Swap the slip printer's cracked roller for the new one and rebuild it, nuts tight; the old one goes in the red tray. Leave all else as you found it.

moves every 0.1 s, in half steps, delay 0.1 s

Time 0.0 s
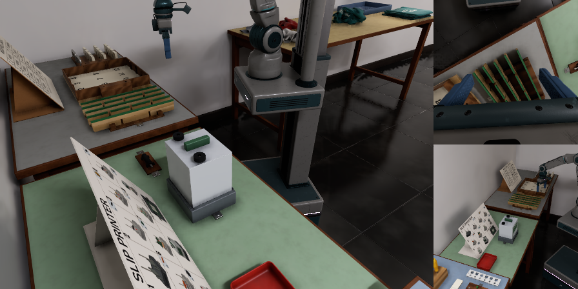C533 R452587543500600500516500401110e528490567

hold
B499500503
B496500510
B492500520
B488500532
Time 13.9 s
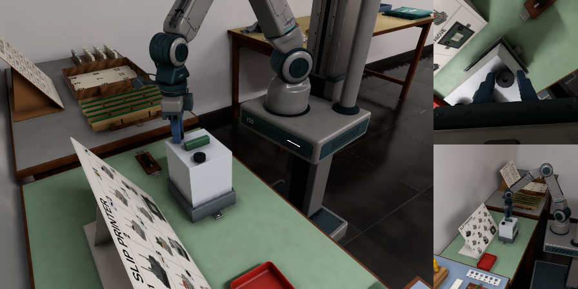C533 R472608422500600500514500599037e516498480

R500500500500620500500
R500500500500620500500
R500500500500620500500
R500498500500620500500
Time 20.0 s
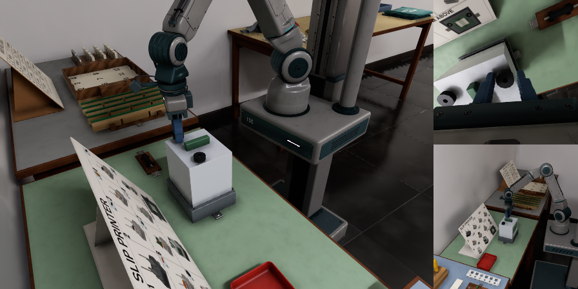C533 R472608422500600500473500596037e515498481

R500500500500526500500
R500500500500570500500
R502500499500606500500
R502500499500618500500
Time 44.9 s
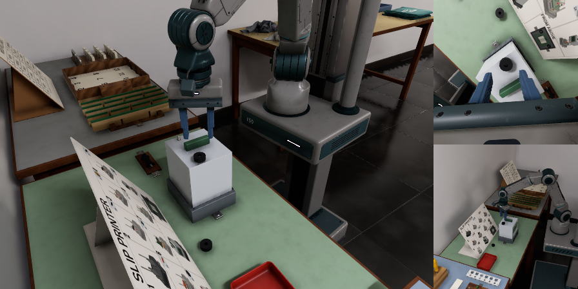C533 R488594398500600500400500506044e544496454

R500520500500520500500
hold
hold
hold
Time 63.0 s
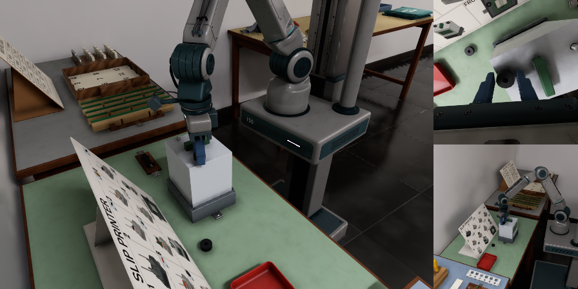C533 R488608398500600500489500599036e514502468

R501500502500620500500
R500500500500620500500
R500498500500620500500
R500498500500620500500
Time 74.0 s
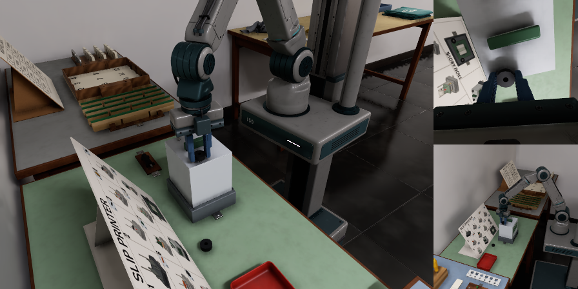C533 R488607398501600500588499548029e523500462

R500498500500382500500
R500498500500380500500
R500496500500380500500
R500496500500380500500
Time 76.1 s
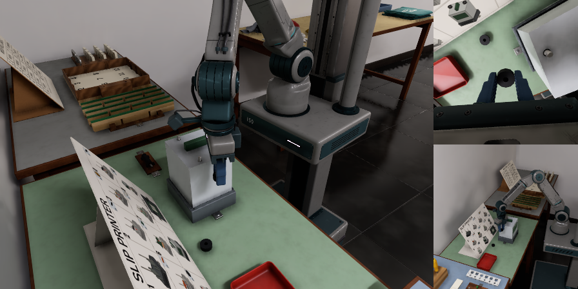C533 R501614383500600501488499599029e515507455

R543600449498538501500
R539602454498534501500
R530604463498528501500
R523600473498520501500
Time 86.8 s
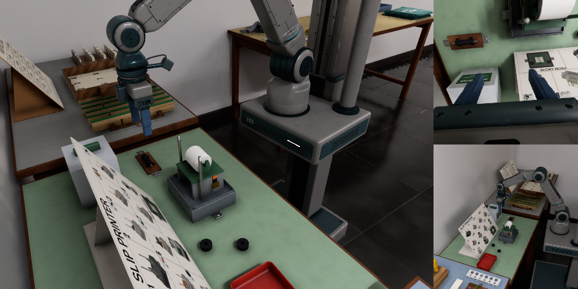C533 R452599420500600500553500415075e520501462

R610500484500500500507
R610506484
R606514486501500497504
R586524488
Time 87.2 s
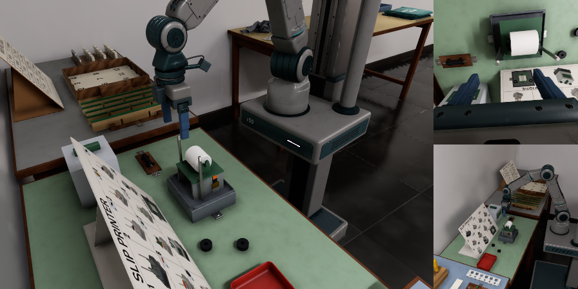C533 R475599417499600500553500415090e533495466

R562530492
R531522496
R512508499
R500500500
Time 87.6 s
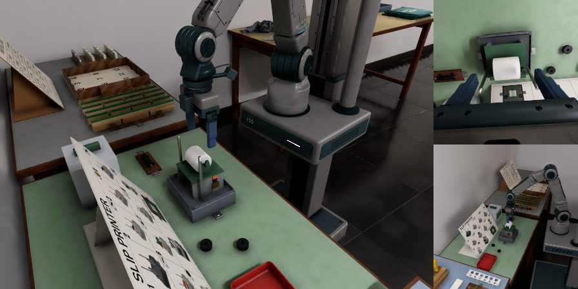C533 R489604415500600500553500415094e538493467

hold
hold
R500524500
R497550499
R497574499e478520460
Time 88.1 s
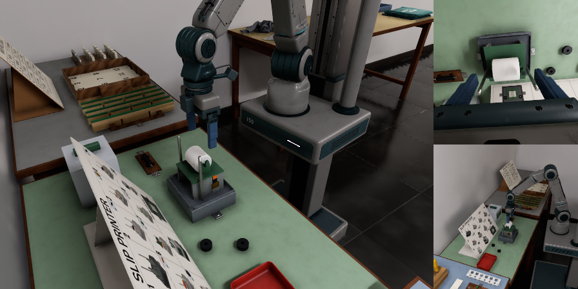C533 R489605415500600500553500415094e538493466

R497582499
R501576502
R500560500
R500534500
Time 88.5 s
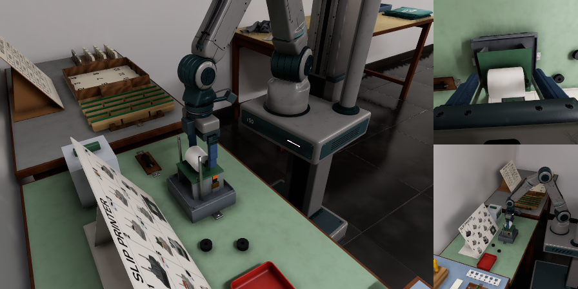C533 R488621415500600500553500415094e532498458

hold
hold
R501498502500500500460
R500500500500500500460
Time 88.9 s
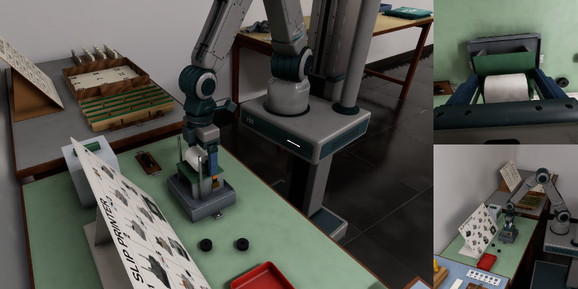C533 R488625415500600500553500415094e530500456

R500500500500500500460
R500500500500500500460
R500500500501500502490
R500500500500500500490
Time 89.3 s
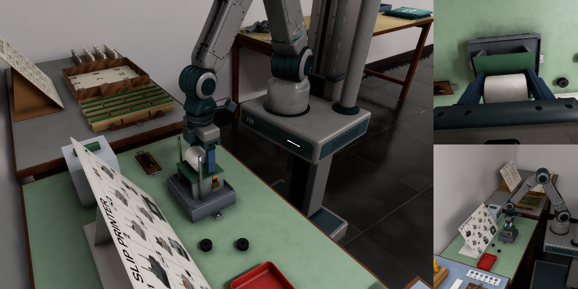C533 R489625415501600500553500415069e530500456

R500500500500500500490
hold
hold
hold
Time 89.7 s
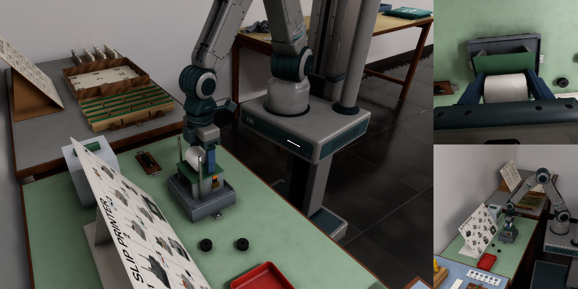C533 R489625415500600500553500415069e530500456

hold
R500476500
R500450500
R500422500
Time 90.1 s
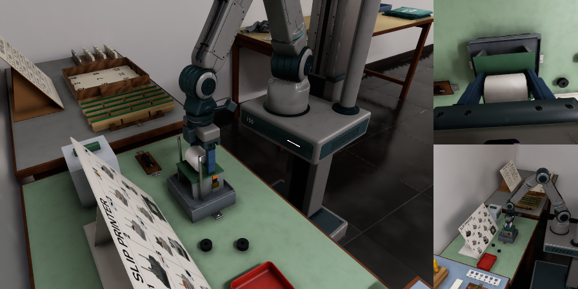C533 R488624415500600500553500415069e531499456

R499410503
R498398504
R497394509
R488406532
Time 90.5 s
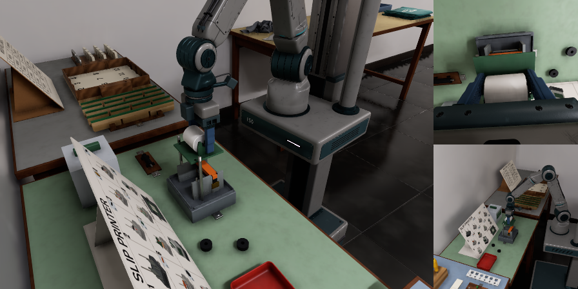C533 R488606415500600500553500415069e538494465

R478428556
R465470584
R461510599
R458540603
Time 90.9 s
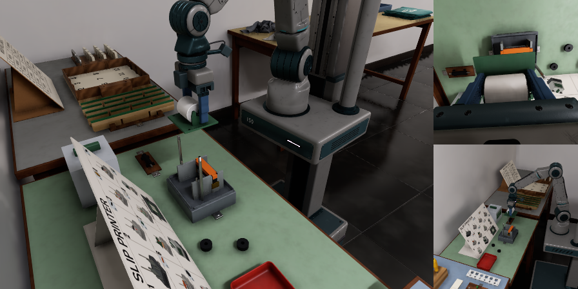C533 R484592426500600500553500415069e543490476

R461554599
R463562595
R463568592
R465574588501502502500
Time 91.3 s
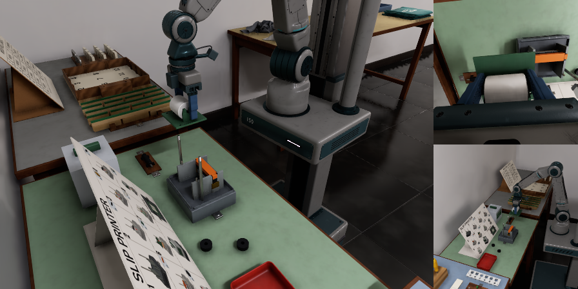C533 R476602446501600500553500415069e539490478

R468578584
R469584579
R470590571
R475598563
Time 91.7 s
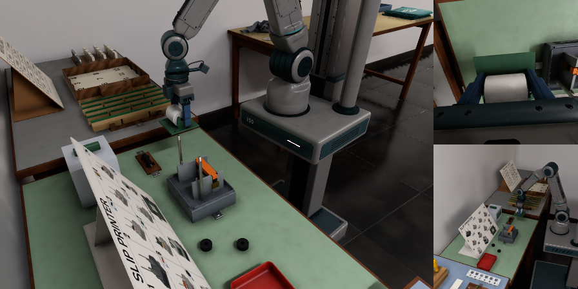C533 R469618463500600500553500415069e527494476

R480602552
R485604539
R490600524
R495578511
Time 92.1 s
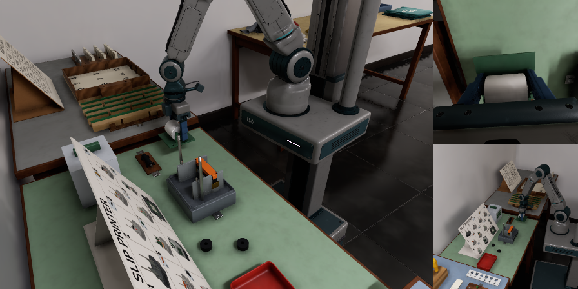C533 R465639474500600500553500415069e509503475

R498550504
R500522500
hold
hold
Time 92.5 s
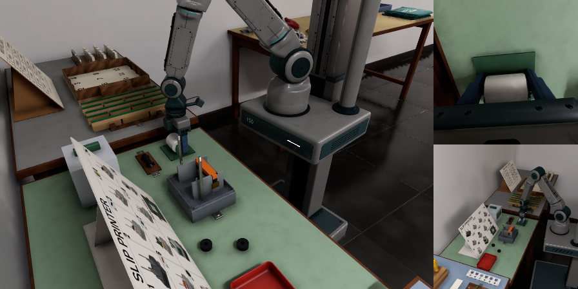C533 R464651475500600500553500415069e499511476

R500502500500500500525
hold
hold
hold
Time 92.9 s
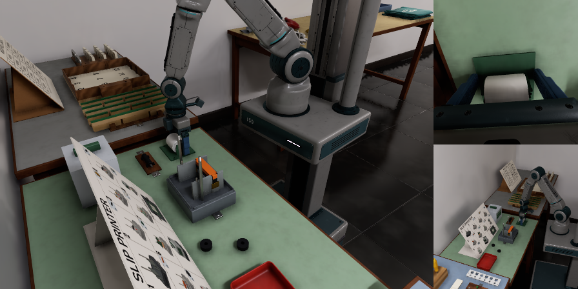C533 R464651475501600500552499415094e498511476

hold
hold
R501464497
R502428496500496500497
R507398488501492502500
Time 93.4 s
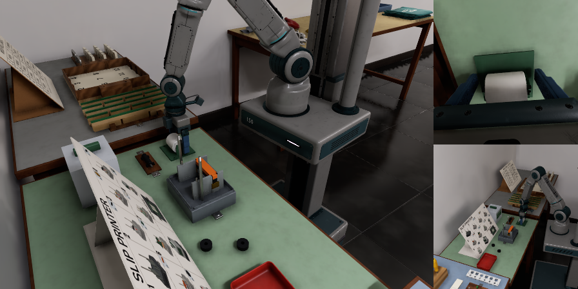C533 R464647475500600500553499415094e500510476

R509394482500486500495
R514394467500476500500
R522402454502464499491
R529418435502450499500
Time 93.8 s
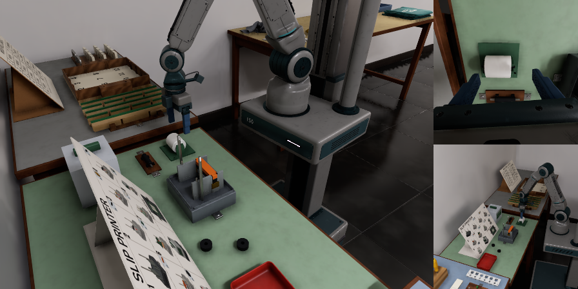C533 R466626470500600500563500423078e517498477

R535438419500438500491
R537464412500432500500
R541484410500430500492
R539502408501430497500
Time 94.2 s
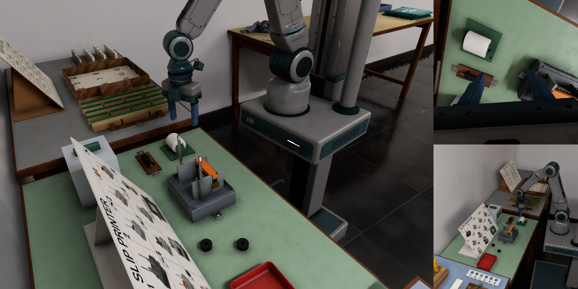C533 R474614454499600500590501456061e530492478

R539512408499430498491
R539518408500430500500
R539520408500430500491
R538522407500430500500
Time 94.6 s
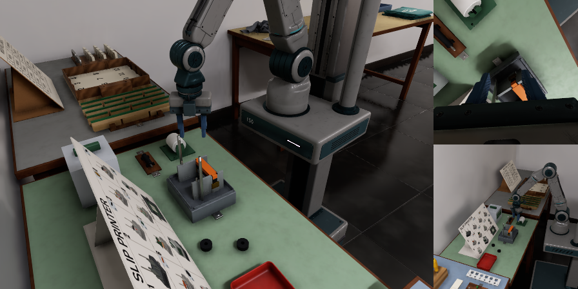C533 R482617436500600500600500505043e530493473

R538526409500432500495e487518456
R533530424500442500500e487520456
R526530442497456499500
R513520469497476499500
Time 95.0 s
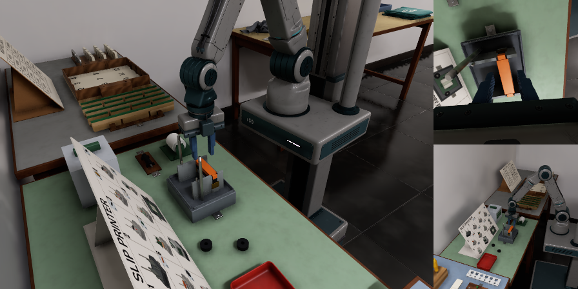C533 R489622419500600501588500547038e527497465

hold
R502500499500498500500
R500500500500500500500
hold
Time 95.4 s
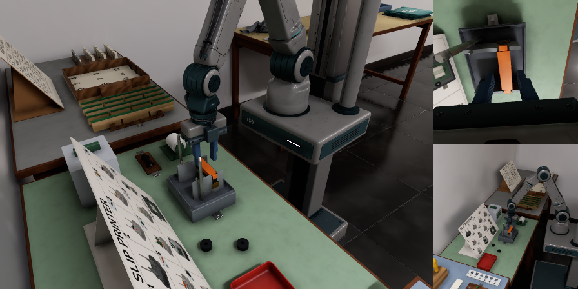C533 R490624416500600500584500554038e526499462

hold
R498522501
R498542501
R500538500
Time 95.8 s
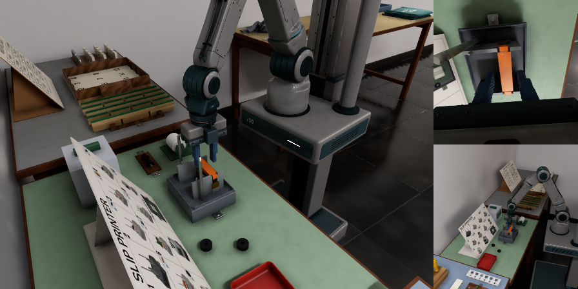C533 R490627416500600500585500553038e525499462

hold
hold
R500498500500500500462
hold
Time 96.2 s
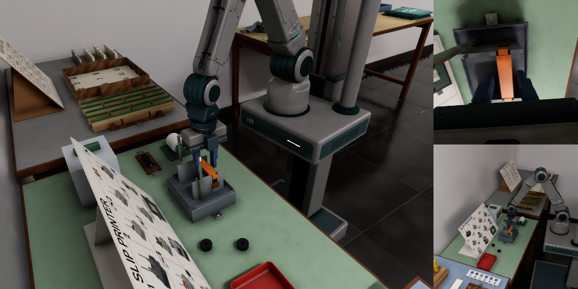C533 R490630416500600500585500553038e523501459

hold
hold
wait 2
R501476502
R506454498
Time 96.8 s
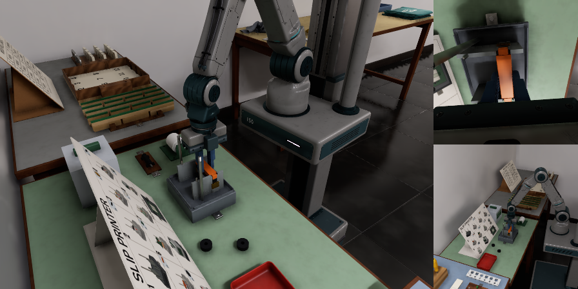C533 R490630416500600500585500553021e523501459

R528446491
R554460480
R580490472
R596520467
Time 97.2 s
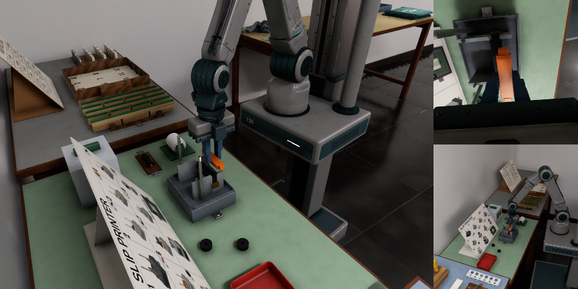C533 R497621414500600500585500553021e529497463

R602544465
R597558466500502500500
R585572469
R571584474
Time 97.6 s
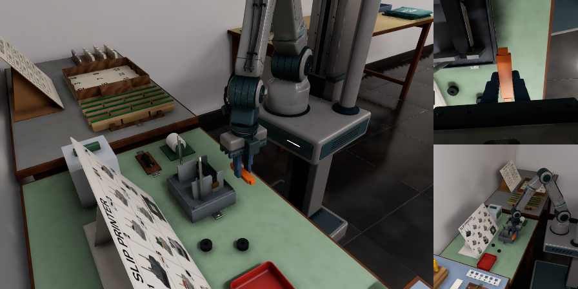C533 R517630407500600501585500552021e535498456

R550592481499500498500
R532592490
R515574497
R504548499
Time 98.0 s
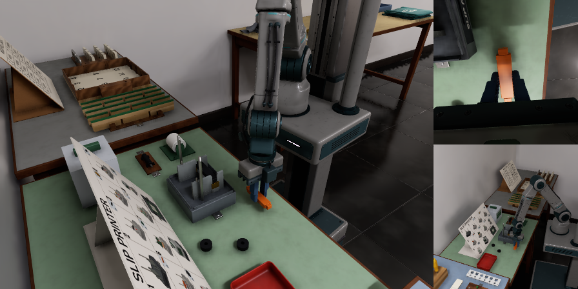C533 R527648404500600500585500552021e535507440

R500522500
hold
hold
hold
R498500501500500500517
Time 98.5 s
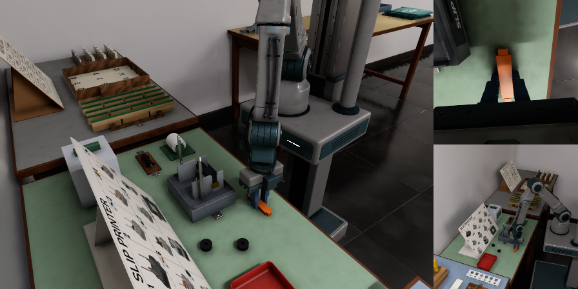C533 R527653404500600500585500552021e534512435

hold
hold
hold
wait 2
R498466501
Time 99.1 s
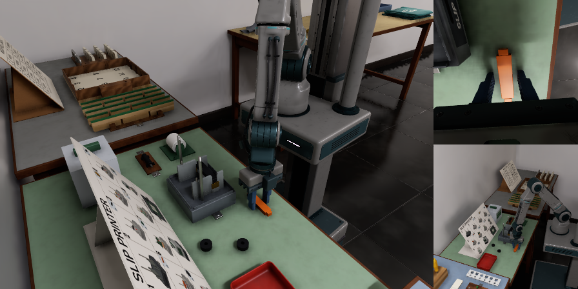C533 R527653404500600500585500552038e534512435

R496430501
R486402505
R475396510e519442581
R455400516
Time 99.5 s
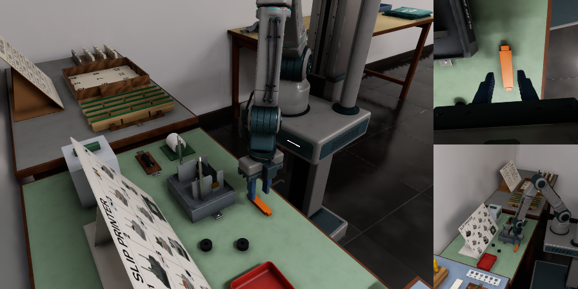C533 R526641404500600500585500552038e535504444

R436410524
R415438531
R401462535
R393488538
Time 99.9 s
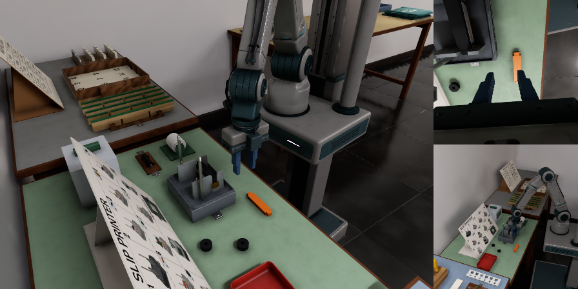C533 R513623408500600500585500552038e536496460

R395504537501498502500
R416524530
R446534520
R473528511500500500500
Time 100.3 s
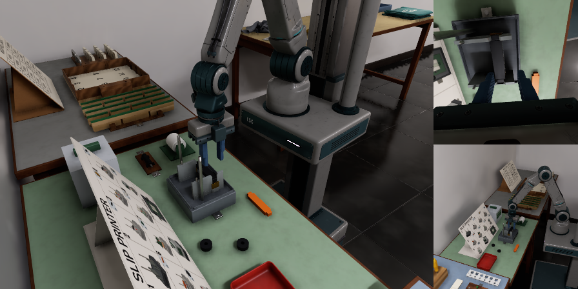C533 R493623415500600500585500553038e527498462

hold
hold
hold
hold
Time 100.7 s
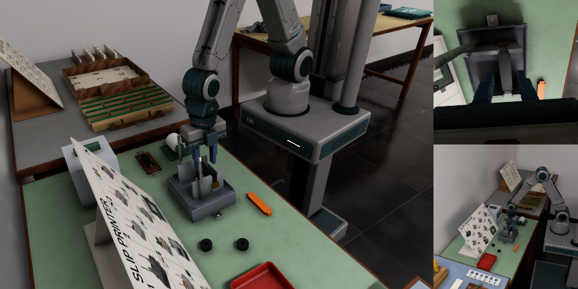C533 R490627417500600500585500553038e524500461

R501514497
R501528497
R501536497
R500532500
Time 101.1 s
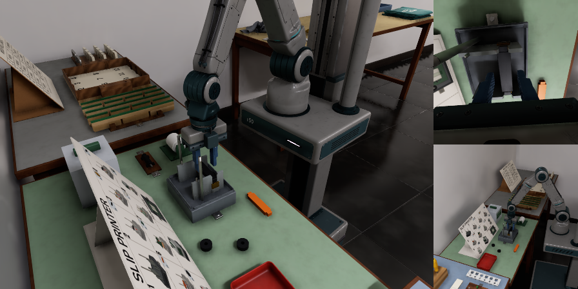C533 R490629416500600500585500553038e523501459

R501520502
hold
hold
R500500500
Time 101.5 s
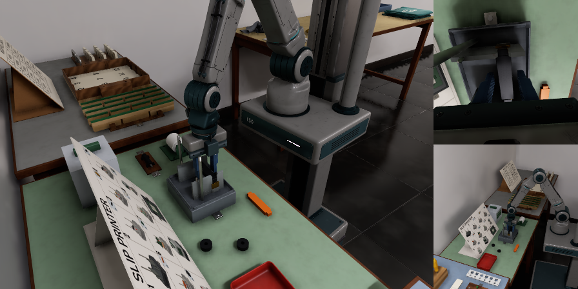C533 R490634416500600500585500553038e521503457

R500500500500500500462
hold
hold
hold
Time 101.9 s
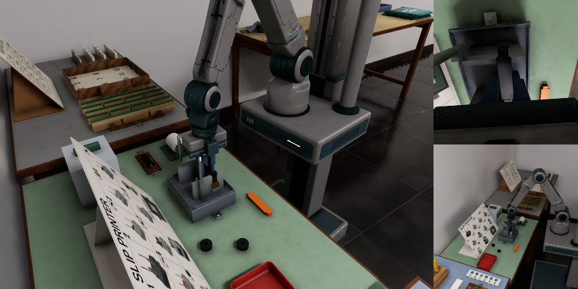C533 R490634416500600500585500553021e521503457

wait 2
R500478500
R500456500
R502434499
R506428494
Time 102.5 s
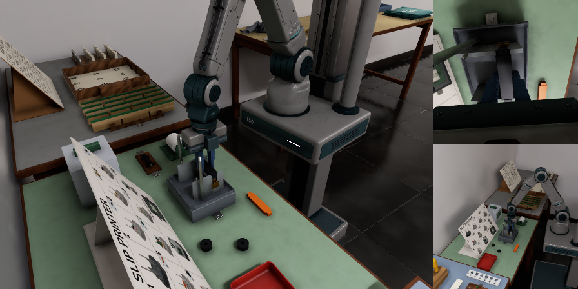C533 R490628416500600500585500553021e523501459

R520434477
R539452457
R560484438
R569512427500502500500
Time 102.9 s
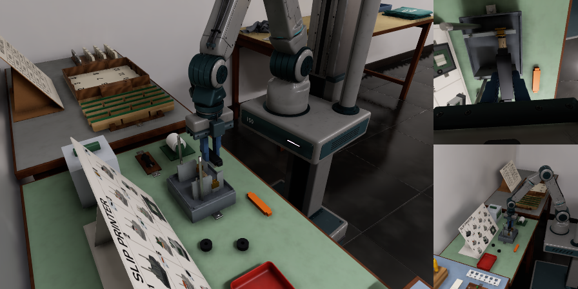C533 R496617410500600500585500553021e530496464

R572534425
R570544424
R566550426
R566554429
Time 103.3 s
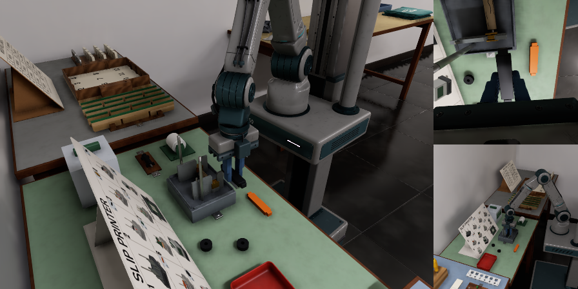C533 R510624395500600500585500552021e532500454

R566554429
R566556429e523542427
R565558432e526546427
R563560433e526550432
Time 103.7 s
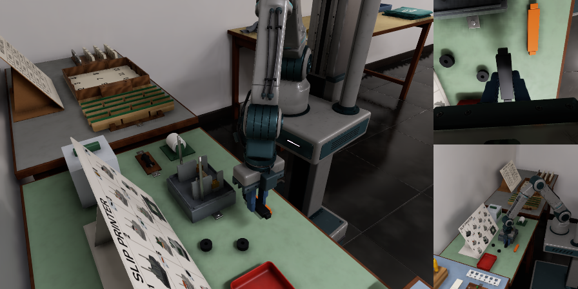C533 R523635381500600501585500552021e535508439

R556560440e524552438
R547558449e521550445
R529548468e512538461
R511534488e503526476
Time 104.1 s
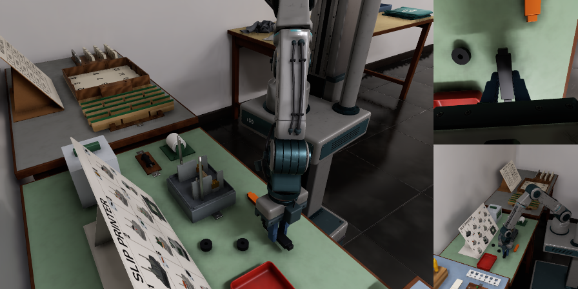C533 R534647370500600501585500552021e540519426

R500518500e499512491
Re501504497
hold
hold
